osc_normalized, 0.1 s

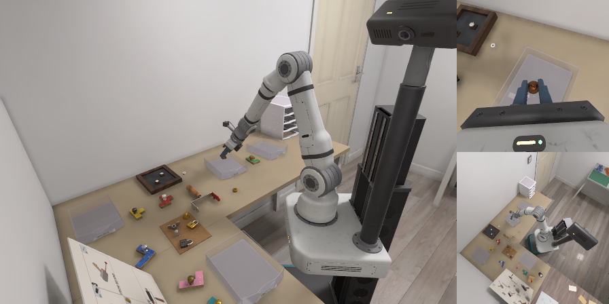R 458 -342 884, 56 -22 -80, -36 -93 0, 21. Base. Camera 299 794 1489, 10 -88 -46, -99 -10 -4

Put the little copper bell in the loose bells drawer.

[-0.011, -0.015, -0.071, 0.000, 0.000, 0.000, 1.00, 0.000, 0.000, 0.000]
